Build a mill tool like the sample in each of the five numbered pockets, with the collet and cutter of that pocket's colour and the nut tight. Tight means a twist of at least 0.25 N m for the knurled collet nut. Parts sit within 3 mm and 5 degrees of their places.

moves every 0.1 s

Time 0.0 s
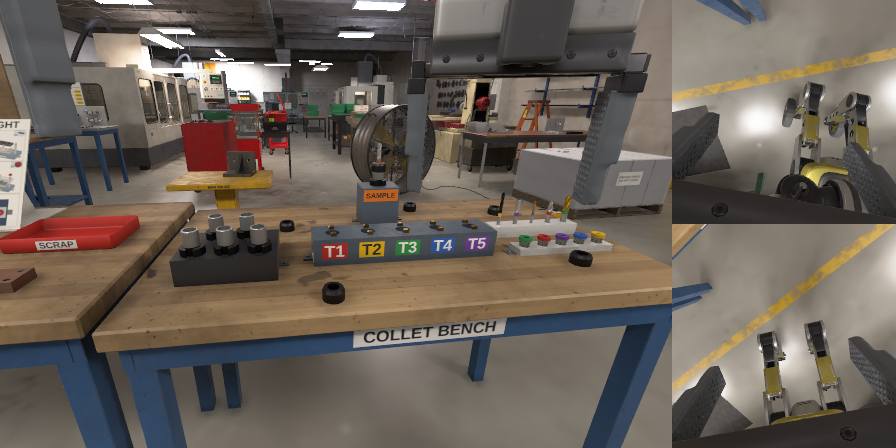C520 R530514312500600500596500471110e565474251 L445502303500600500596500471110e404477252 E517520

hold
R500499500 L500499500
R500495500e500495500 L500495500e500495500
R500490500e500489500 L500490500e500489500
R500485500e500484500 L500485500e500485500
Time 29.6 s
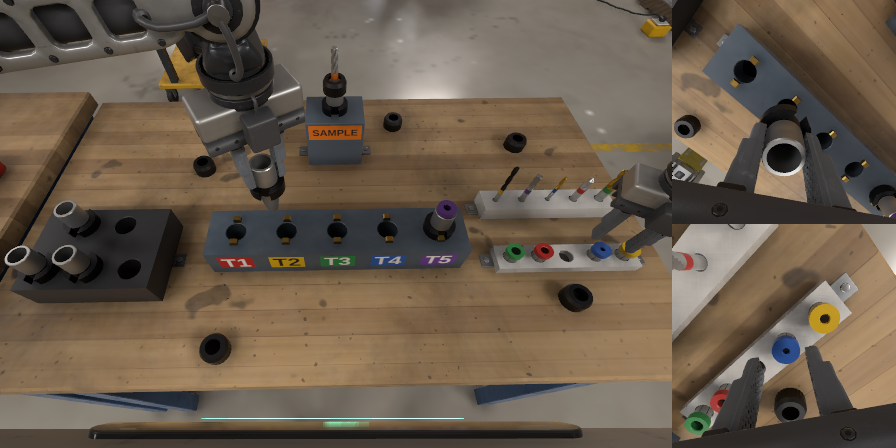C557 R610612317499600500588500452038e628525255 L479581323499600500585501552032e408527301 E500557

R501500500 L552503499
L552504498
L552504498
L552503499
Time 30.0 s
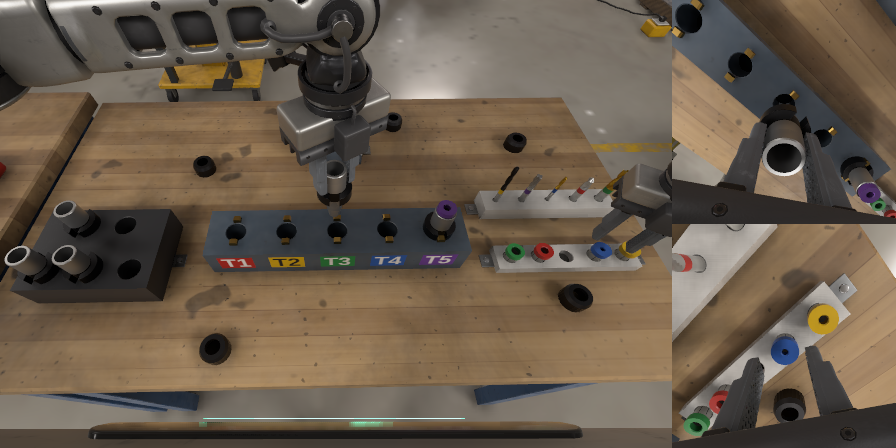C557 R610612317500600500588500452038e628525255 L502583323499600500585501552032e429529309 E500557

L550504499
L545505498
L534507499
L520508500
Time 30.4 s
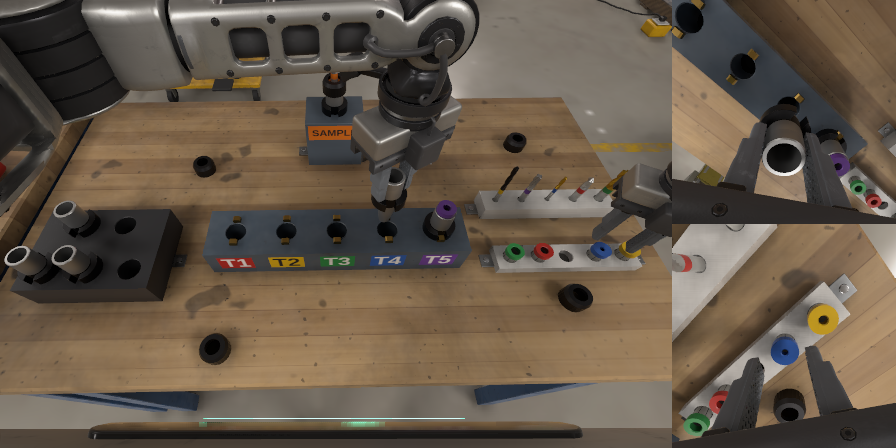C557 R610612317500600500588500452038e627525255 L519586322499600500585501552032e447530310 E500557

L509506500
L502502500
hold
hold
hold
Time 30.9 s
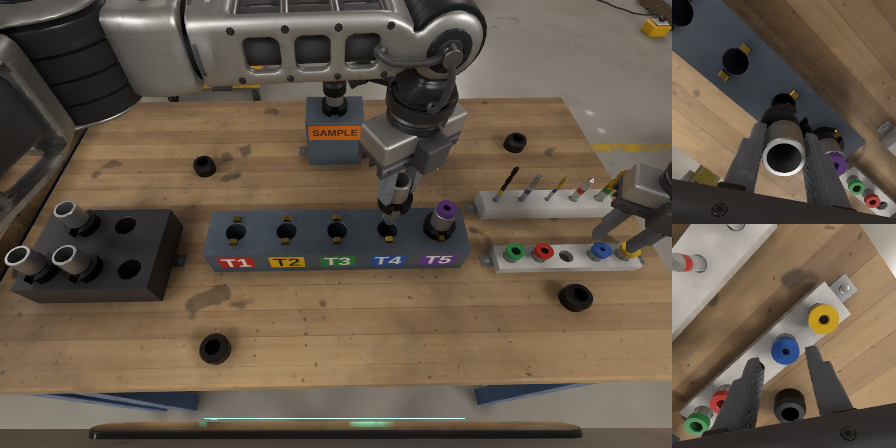C557 R610612317500600500588500452038e628525255 L521588322500600500585500552032e450531310 E500557

R500503499 L500504500
R499507499 L500511499
R499512499 L500521499
R500514499 L500527499499500499500
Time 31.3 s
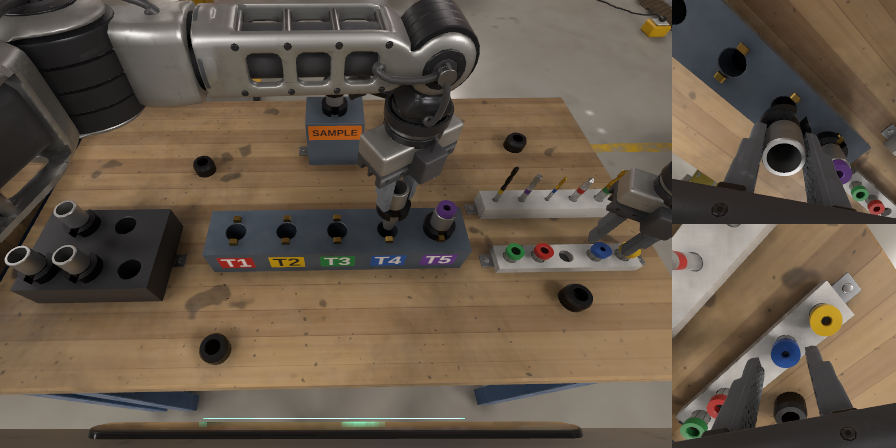C557 R609614317500600500588500452038e627525256 L521593322500600500585500552032e450534310 E500557

R500513499 L500526499
R500509500 L500521500500500500500
R500504500 L500515500
L500510500
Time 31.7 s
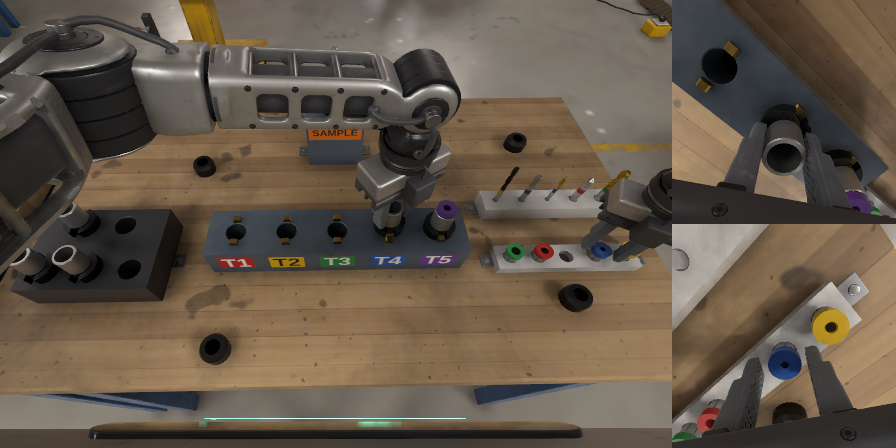C557 R609619317500600500588500452038e627526257 L520603322500600500585500552032e450539309 E500557

L500508499
L500507499
L500503500
hold
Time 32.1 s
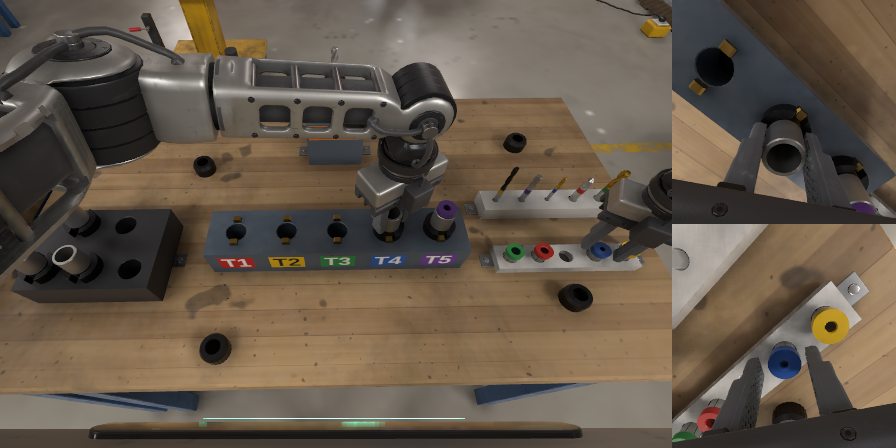C557 R609618317500600500588500452038e627526258 L521606322500600500585500552032e450541309 E500557

hold
R500500500500500499462 L500503500500500500512
hold
hold
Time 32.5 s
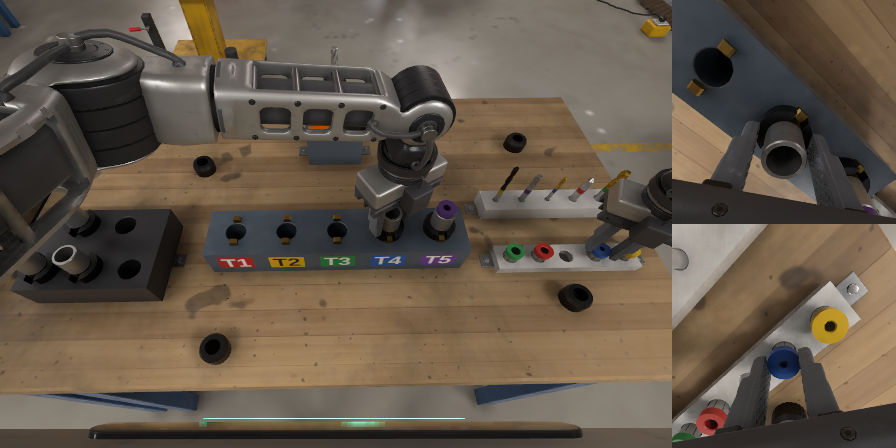C557 R609618316501600500588499452026e627526257 L521607322500600500585500552044e450541309 E500557

hold
R500497500 L500496500
R500491500 L500490500
R498480501 L499481500
R495468501 L499472500
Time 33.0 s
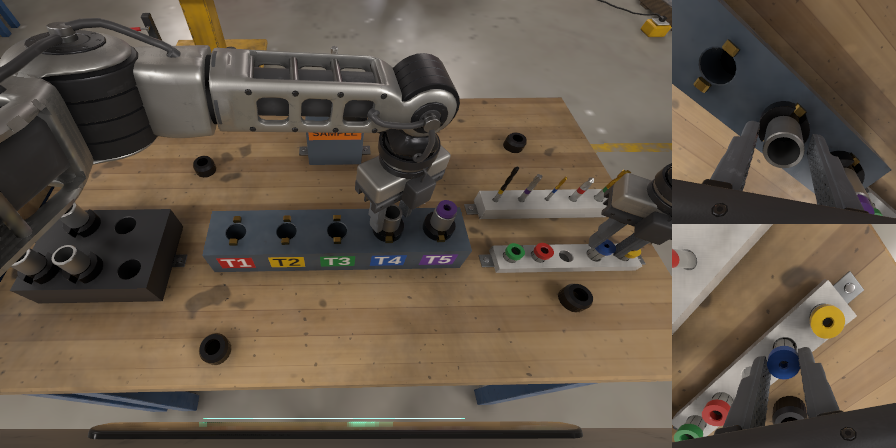C557 R609616317501600500588499452026e627525256 L521604322500600500585500552044e450539309 E500557

R486462500 L492471499
R473462501 L477478497
R461467503 L463486494
R454475504e495491517 L452492493
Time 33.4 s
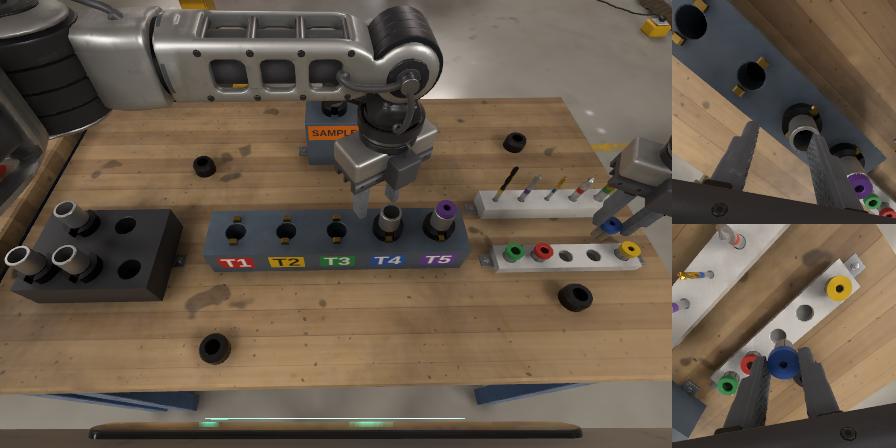C557 R601600317501600500588500452026e627523255 L514593321500600500585500552044e440534310 E500557

R451482503e493490524 L447496493
R449486503e490491529 L446500492
R448489503500500501500e487492532 L445502491
R448490504e484492534 L445502492
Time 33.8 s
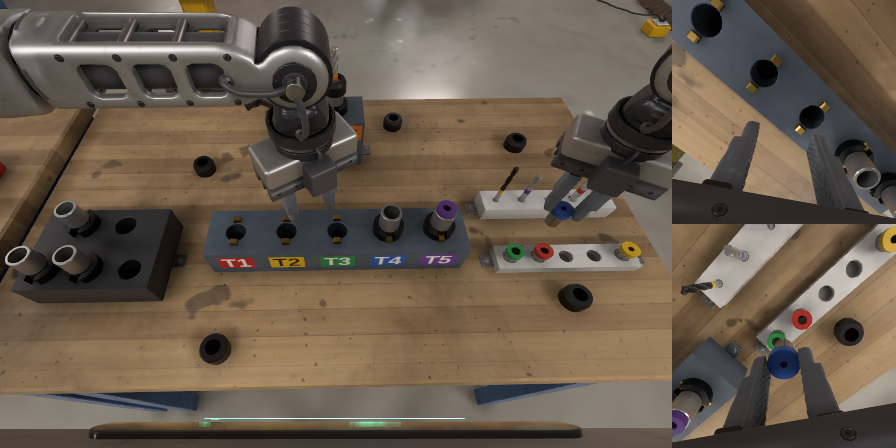C557 R576592319501600500588499452026e623519267 L488592317501600500585499552044e417532305 E500557

R448490504e480491536 L445502492
R447490503 L445503492
R448490503 L445503492499500501503
R448491503 L446502492
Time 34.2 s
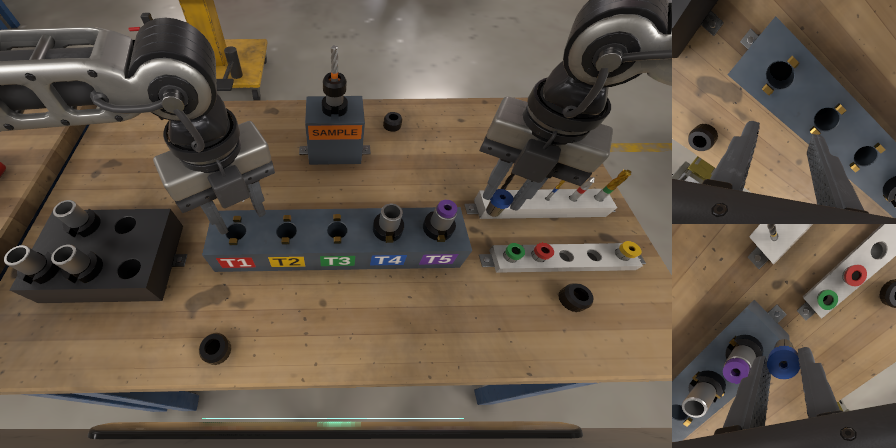C557 R553587320500600500588500452026e613515283 L464592314500600500585500552045e395531292 E500557

R448491504 L446502492
R448492504e462491533 L446502492500500500500
R450496503 L445502492
R454500503 L445502491
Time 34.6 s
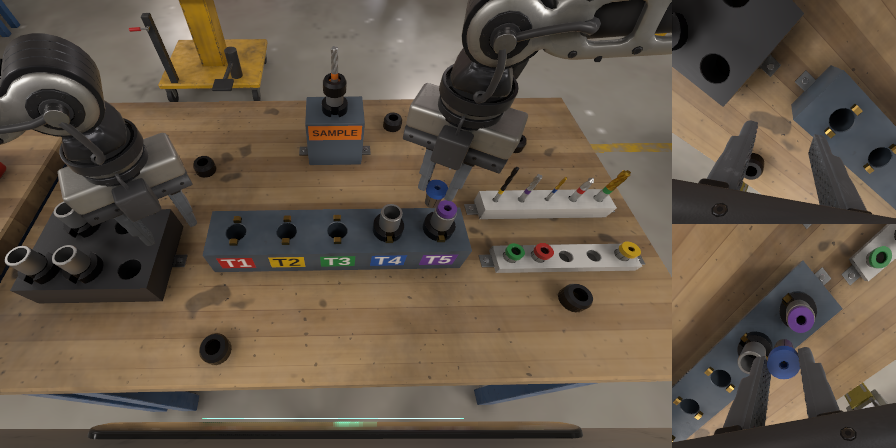C557 R531585322501600500588499452026e597513298 L440593310500600500585500552047e379529272 E500557

R465504502 L446502492
R480508501 L446502492
R492507501 L448502492
R498503500 L452501493
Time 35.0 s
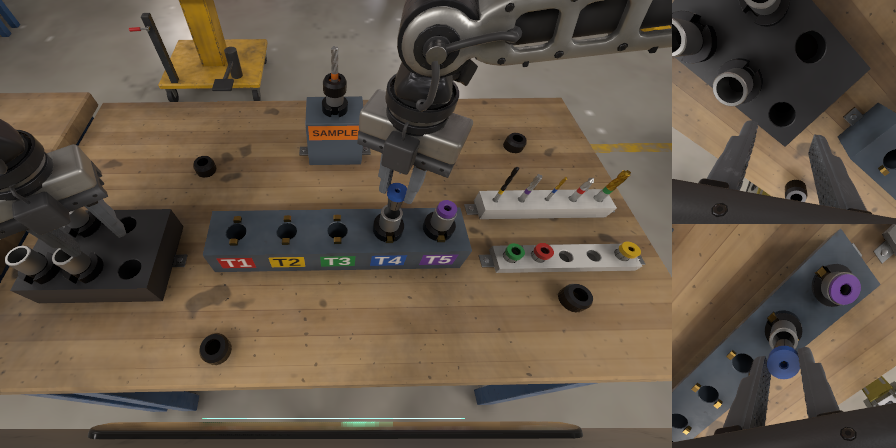C557 R520587322500600500588500452026e588514303 L417594306501600500585500552047e371527251 E500557

R500501500 L461501494
L474501496
L486501498
hold
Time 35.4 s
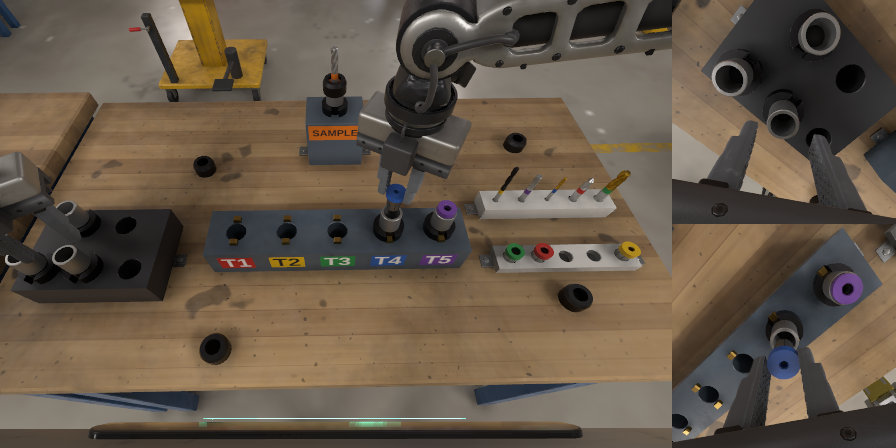C557 R520588322500600500588500452026e588515303 L404595305500600500585500552047e370525243 E500557

hold
hold
hold
R500504500 L500505501
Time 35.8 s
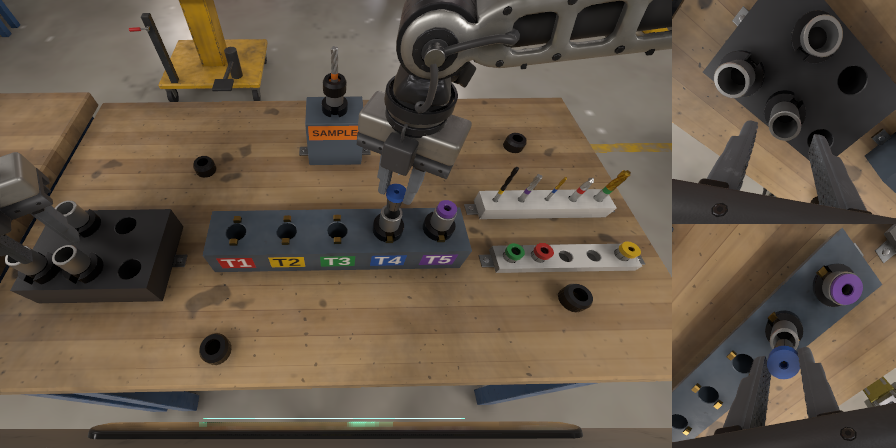C557 R520588322500600500588500452026e588515303 L404595305500600500585500552047e370525243 E500557

R500509500 L501512501
R500515500 L501521501
R500519500 L500526500
R500517500 L500523500
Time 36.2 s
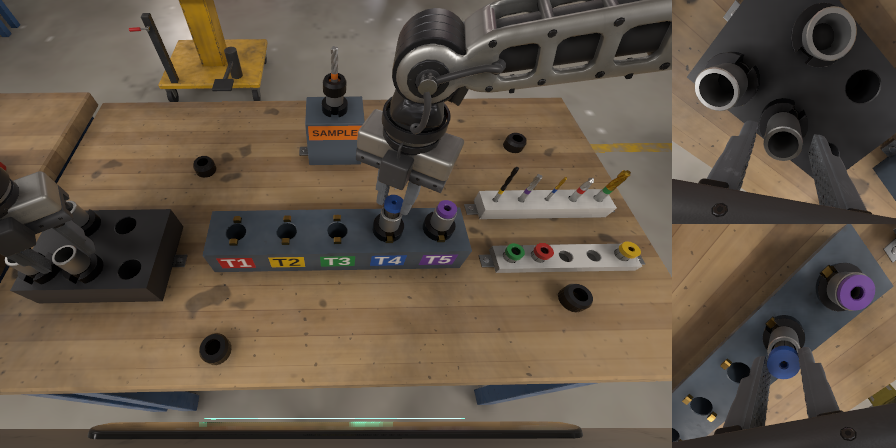C557 R520594322500600500588500452026e587518304 L404603305500600500585500552047e370527245 E500557

R500512500 L500516500
R500509499 L500508500
R500507500
R500504500
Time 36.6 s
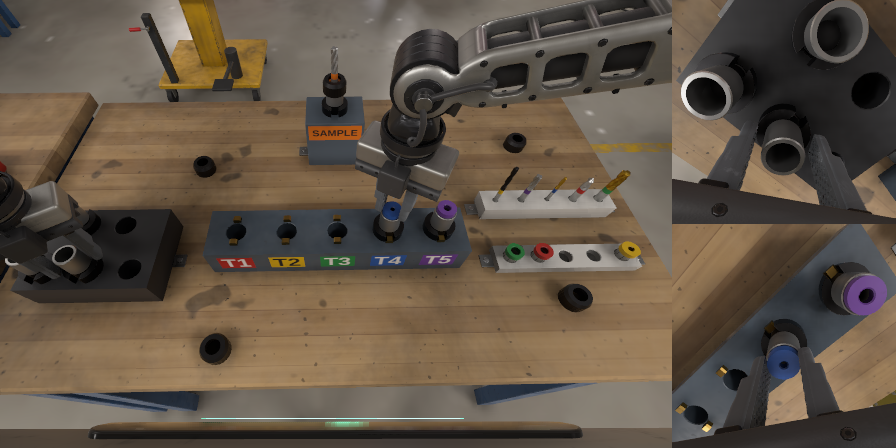C557 R520598322500600500588500452026e587520304 L404607305500600500585500552047e370528246 E500557

hold
hold
R500503500500501500512 L500500500500500500460
L500500500500500500460
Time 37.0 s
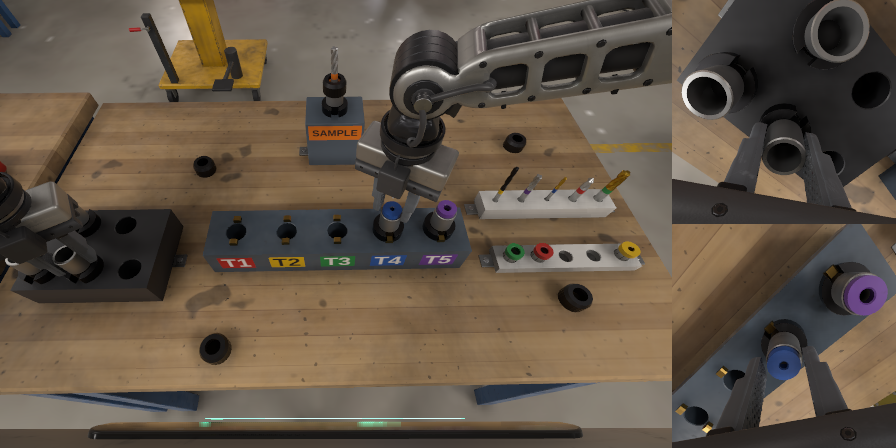C557 R520599322500600500587500451037e586520305 L404607305500600500585500552032e370527246 E500557

R500502500500500500500 L500500500500500500469
hold
R500496500 L500497500
R500490500 L500491500
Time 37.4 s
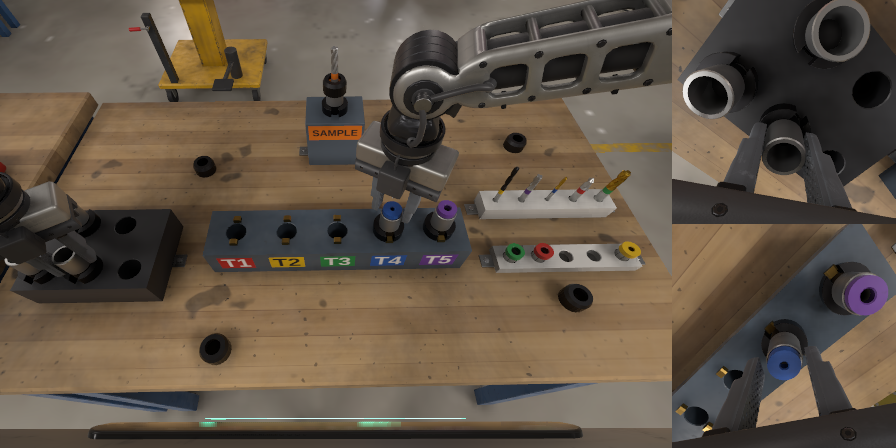C557 R520598322500600500588500452037e587520304 L404607305500600500585500552032e370527246 E500557

R505485499 L500479501
R512482498 L500465501
R524485497 L501454501
R538492495e531491480 L502449501
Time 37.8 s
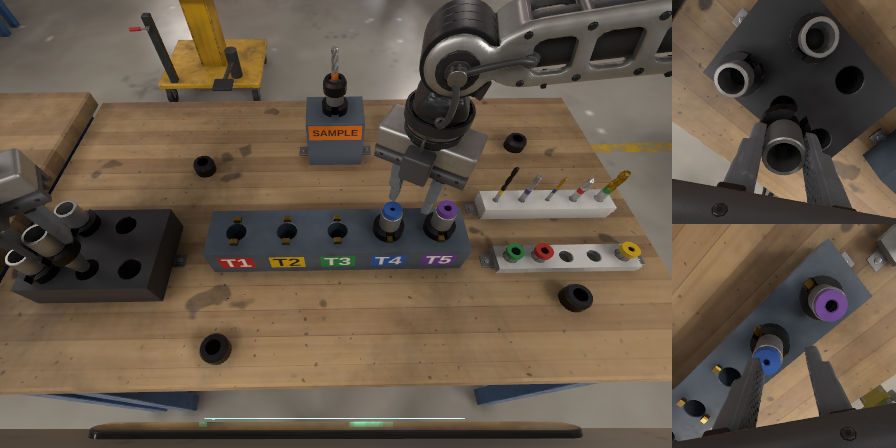C557 R528591321500600500588500452037e593517301 L404591305500600500585500552032e370525243 E500557

R549499494 L508451501
R552503494 L518459503
R553508494 L530473506
R552511494 L541489508
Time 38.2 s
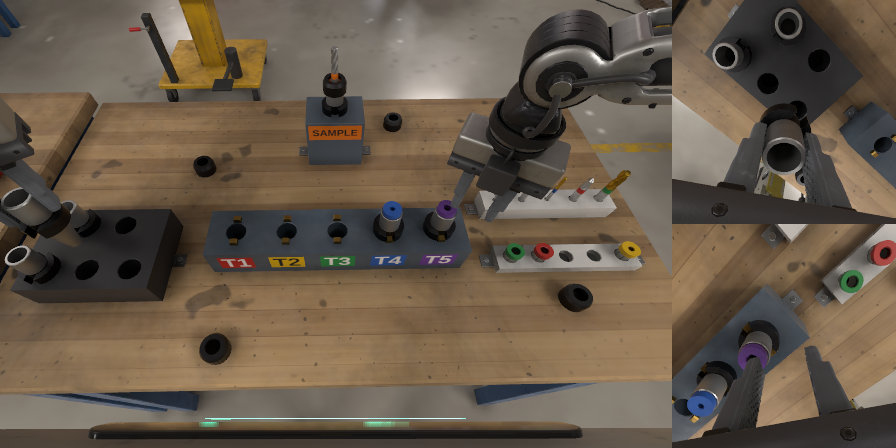C557 R551593319500600500588500452037e610517287 L414576307500600500585500552032e370524247 E500557

R551515494 L548499509
R549520494 L551503509
R541526495 L552504509
R531532496e508508486 L552505509
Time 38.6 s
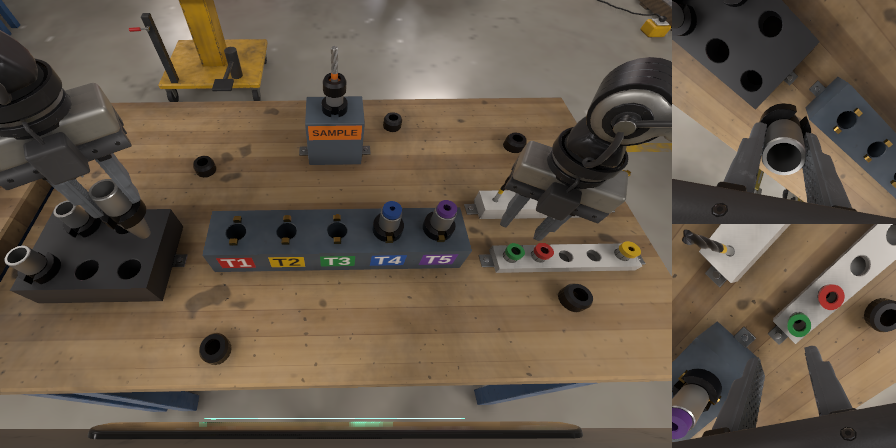C557 R570603316500600500588500452037e620522273 L436578311500600500585501552032e376527267 E500557

R520530498 L551505509e525491546
R509522500 L551504509e529490544
R503513500 L552503509e534498543
L552504509e538504540
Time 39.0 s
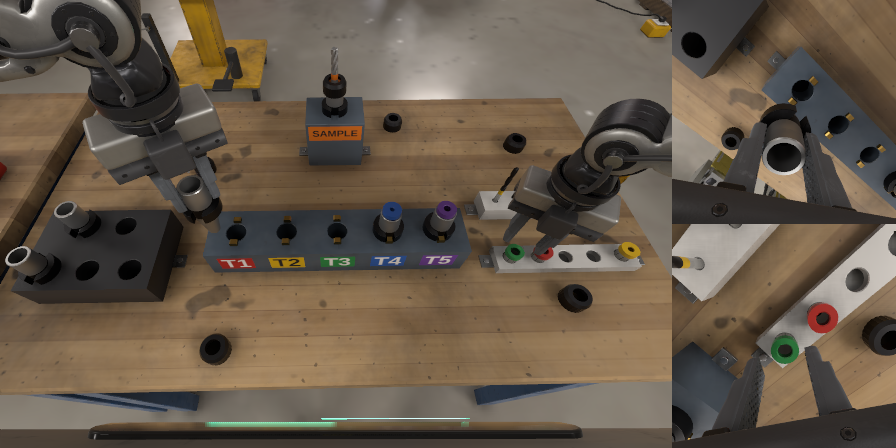C557 R574612316500600500588500452037e621524272 L459581315500600500585501552032e390526287 E500557

L551504509e540503536
L552504509e544501533
L552504509
L552503509
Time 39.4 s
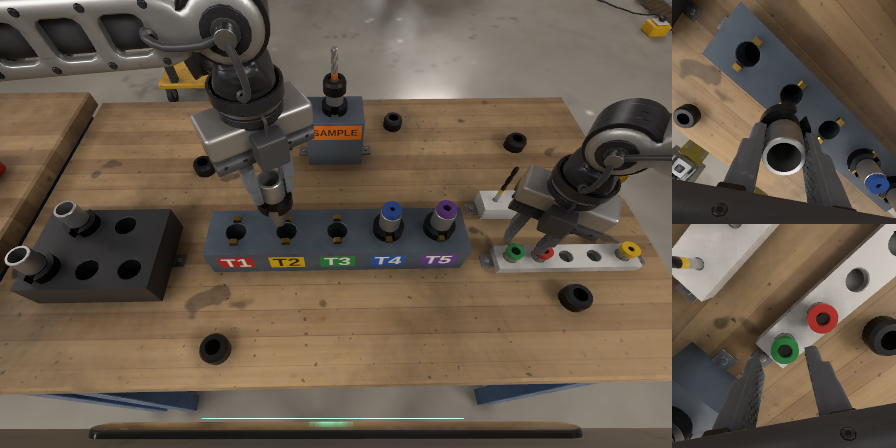C557 R574611316500600500588500452037e621524272 L482583319500600499585501552032e409527302 E500557

L549505508
L544506508
L533508506
L519509503
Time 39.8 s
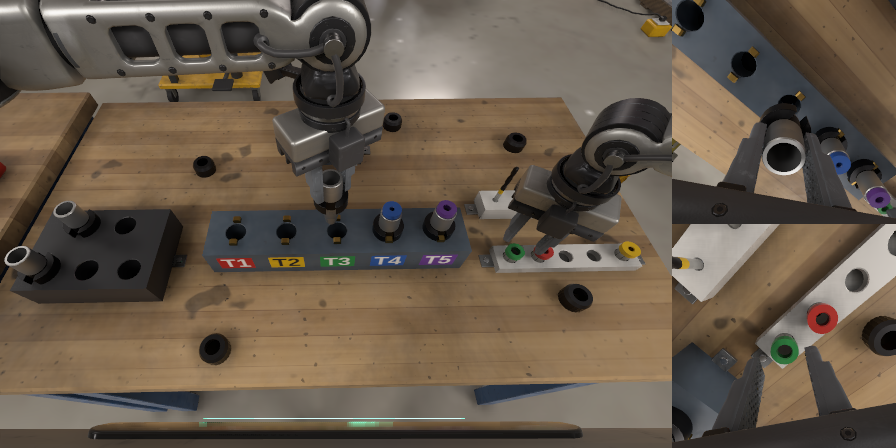C557 R574611316500600500588500452037e621524272 L499586321500600499585501552032e427529309 E500557

L508506502
L502502501
hold
hold
hold
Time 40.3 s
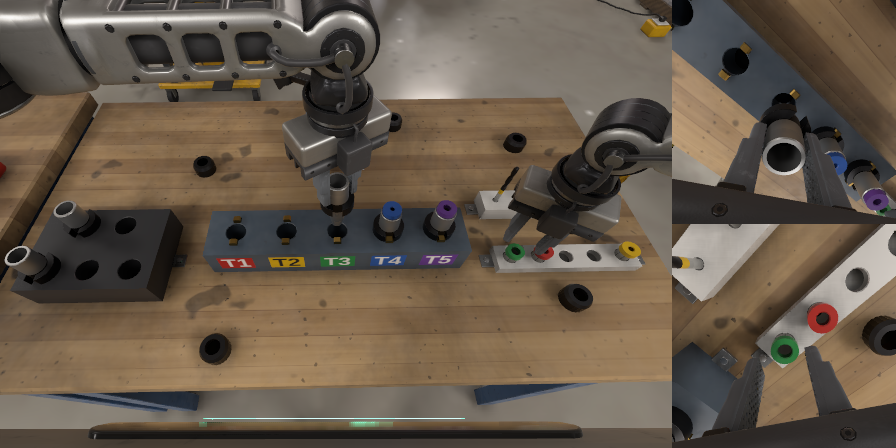C557 R574611316500600500588500452037e621524272 L500588322500600500585500552032e429530309 E500557

R500503499 L500504500
R500508499 L500511500
R500513499 L500521499
R499515500 L500527500501500500500
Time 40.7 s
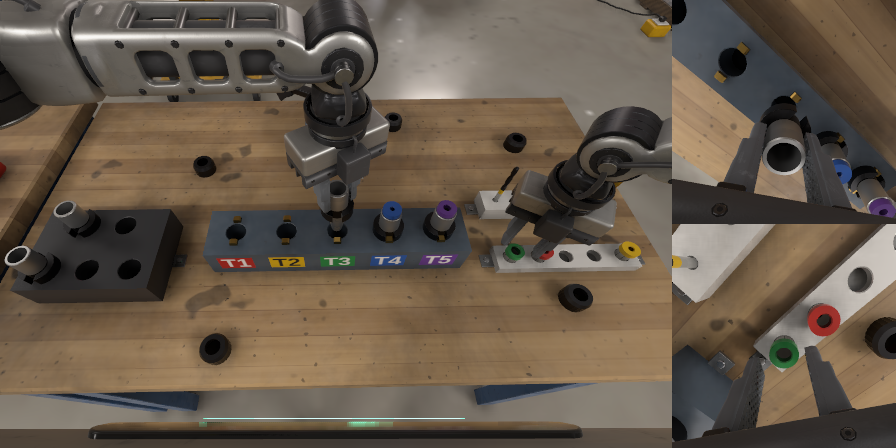C557 R574615316500600500588500452037e621525273 L500593322500600500585500552032e429533309 E500557

R499513500 L500526500
R500509500 L500521500
L500515499
L500511499
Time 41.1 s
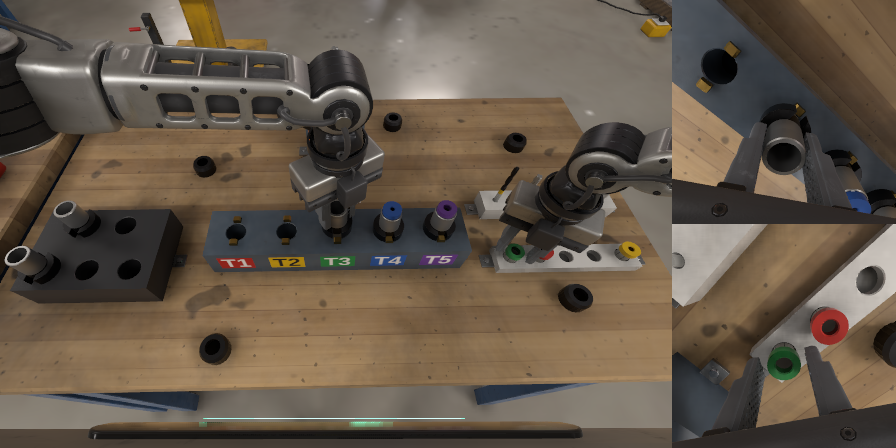C557 R574619316500600500588500452037e620527274 L500603322500600500585500552032e430538308 E500557

L500508500
L500506500
L500503500
hold
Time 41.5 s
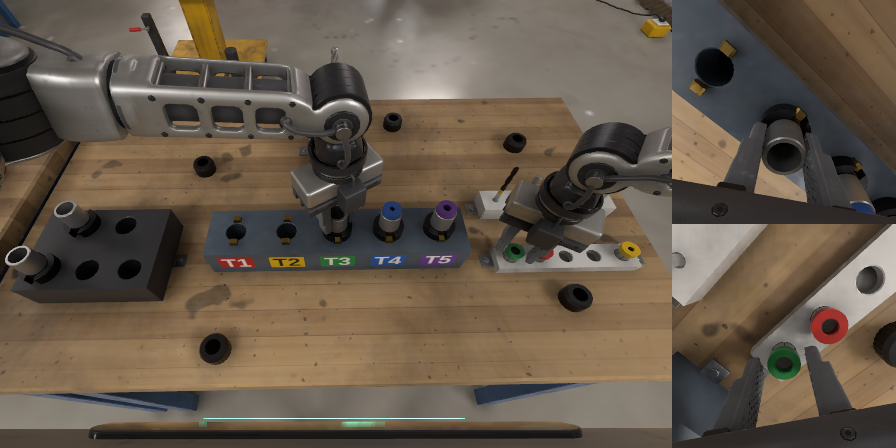C557 R574619316500600500588500452037e620527274 L500606322500600500585500552032e430539308 E500557

hold
R500500500500500500463 L500503500500500500512
hold
hold
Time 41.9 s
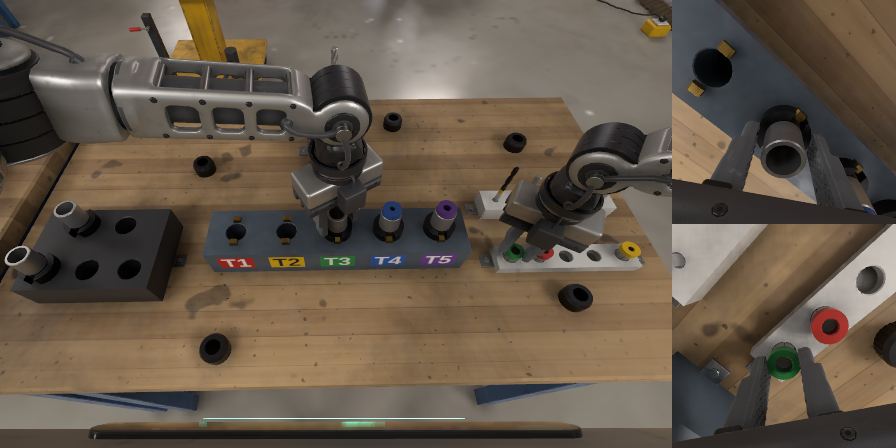C557 R574619316500600500588500452026e620527274 L500606322500600500585500552044e430540308 E500557

R500500500
R500497500 L499496500
R500491500 L499490500
R499479500 L500482500
R498466500 L500473500
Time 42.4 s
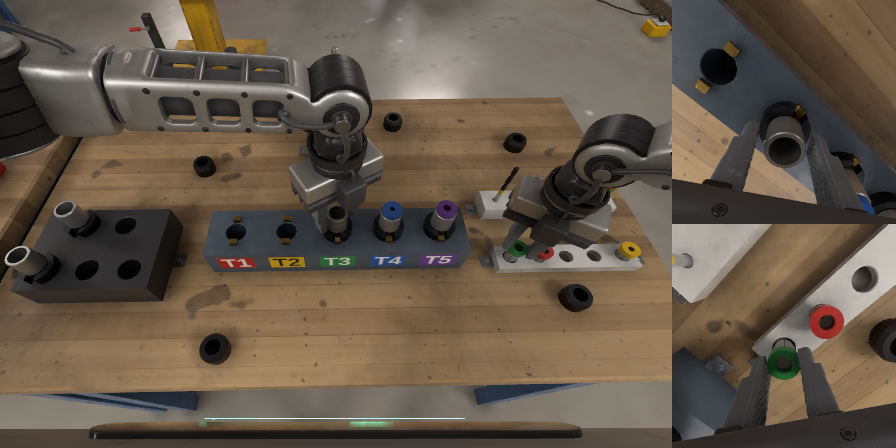C557 R573614316500600500588500452026e621526272 L500602322500600500585500552044e430537308 E500557

R492457501 L491471500
R483454502e498482503 L478477501
R472457502 L464486501
R462464503 L453492502
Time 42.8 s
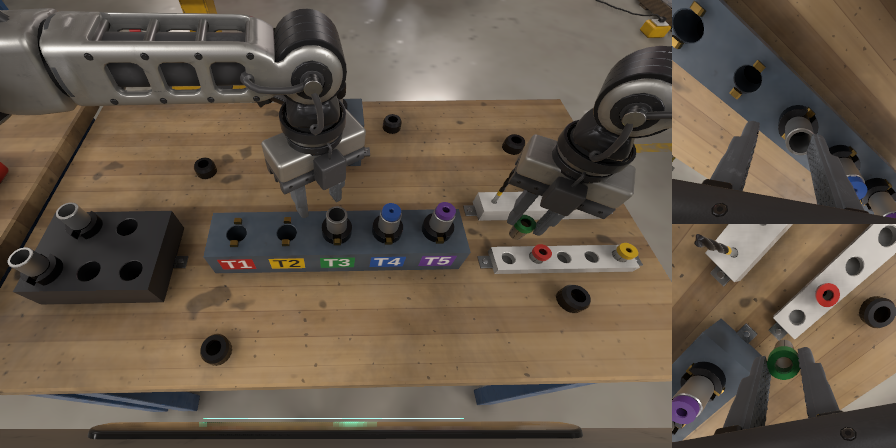C557 R566596316500600500588500452026e620520273 L491594322500600501585500552044e421533307 E500557

R455474504 L446497502
R451482505 L445500502
R448488504e466488537 L446502501
R447492504 L446502501
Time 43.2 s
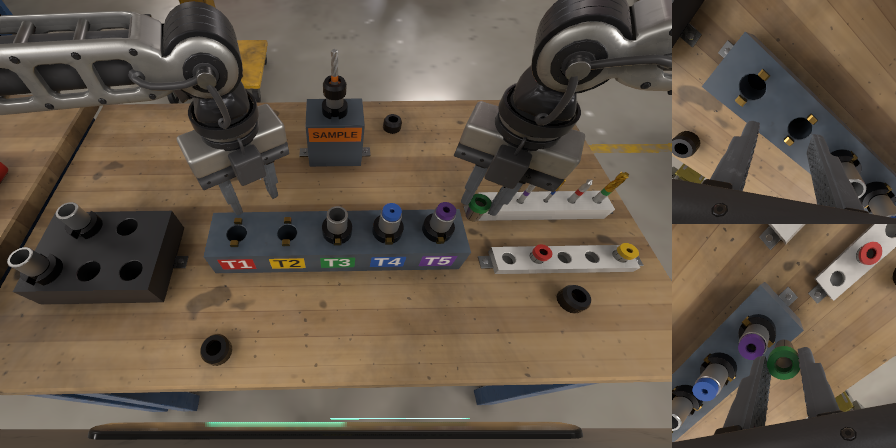C557 R545587318500600500588500452026e608514288 L468592323500600500585499552044e400531296 E500557

R447494505 L445501501
R446495505 L445501502
R446496504 L446503501500500500503
R447497504 L446503501
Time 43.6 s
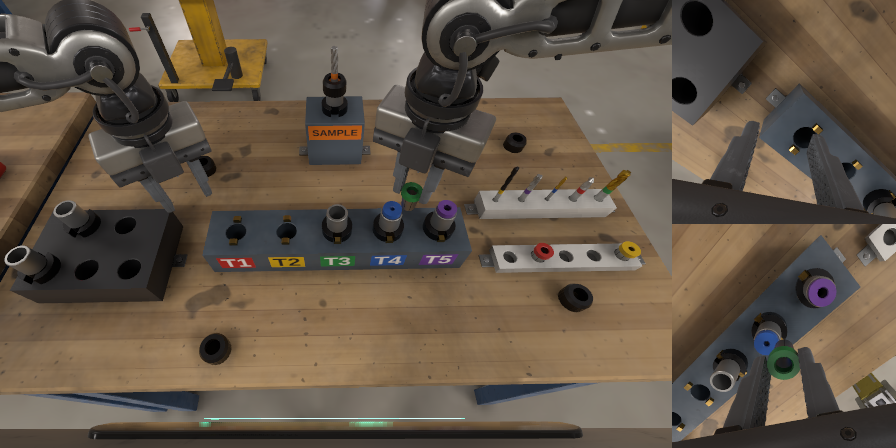C557 R525584320501600500588499452026e589512302 L446592323500600501585499552044e385529281 E500557

R449500504e455498519 L445502501
R454504504 L445502502
R464507504 L446502502
R479509502 L446502502500500501500
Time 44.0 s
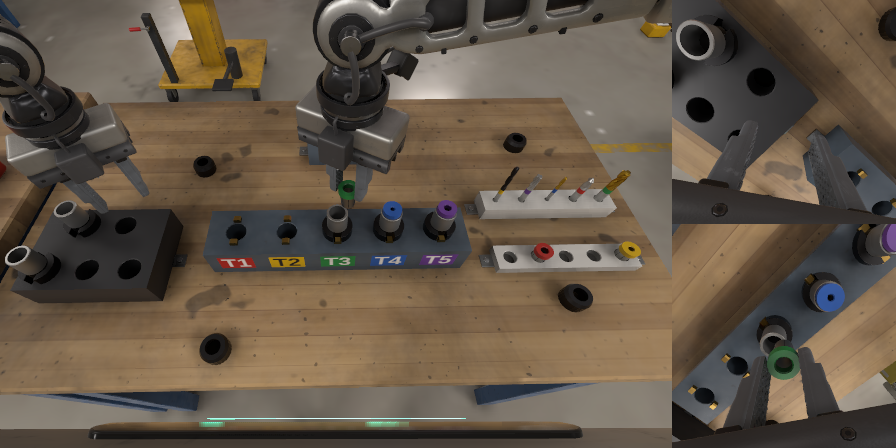C557 R502586322501600500588499452026e571513309 L420593324501600500585499552047e376528266 E500557

R492508501 L448502501
L452502501
R500501500 L461501501
L474501501
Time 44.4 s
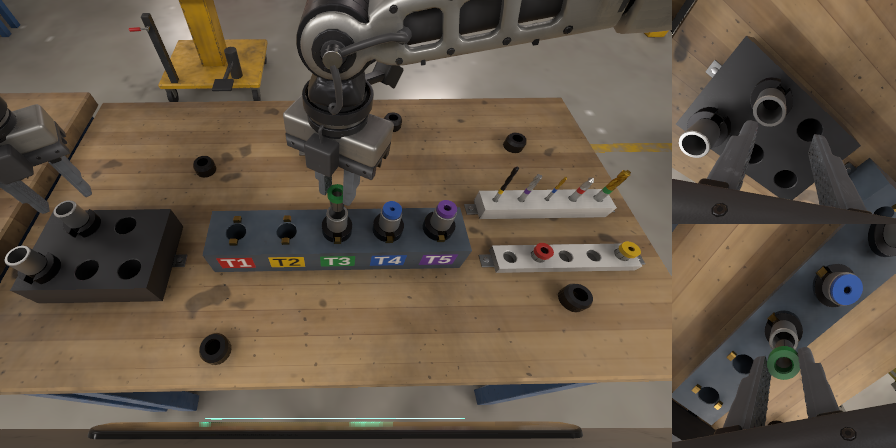C557 R500588322500600500588500452026e569515310 L399594324500600500585499552047e373527258 E500557

L486501501
L495500500
hold
hold
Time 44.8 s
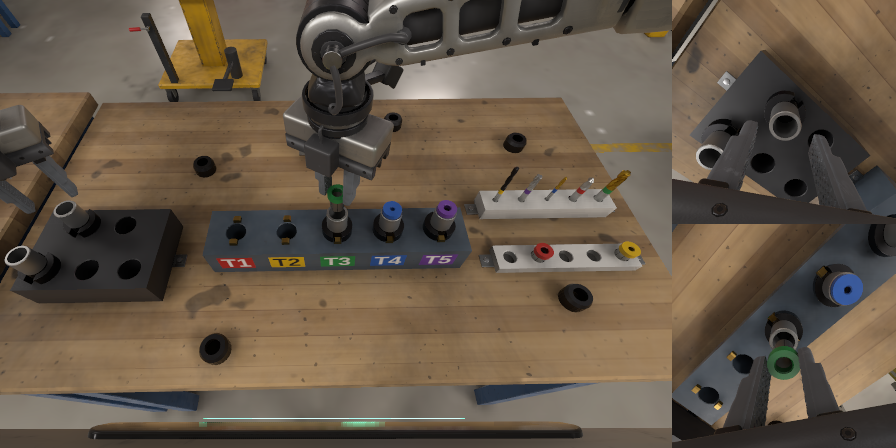C557 R500588322500600500588500452026e569515310 L395594324500600501585500552047e372527257 E500557

hold
R500504500 L501506501e501499504
R500509500500499500500 L501514501e501499504
R500515500 L500521501
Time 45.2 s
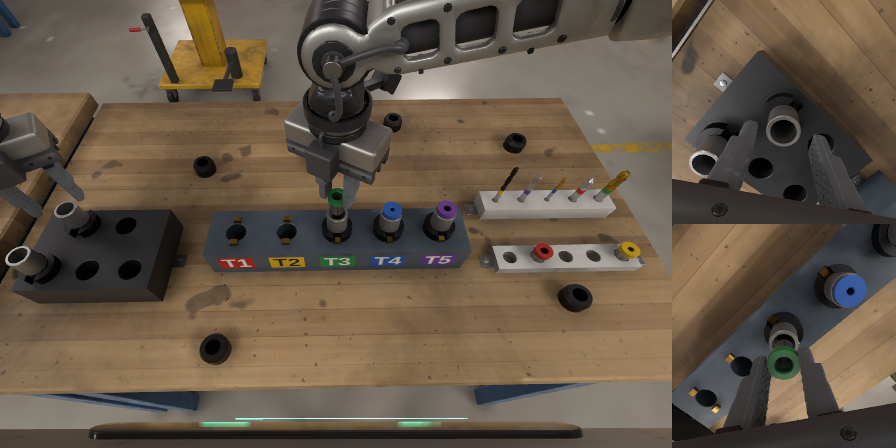C557 R500591322500600500588500452026e568516310 L396599325500600501585500552047e373527258 E500557

R500519500 L500525501499500500500
R500517500 L500523500
R500513500 L500517500
R500509500 L500508500
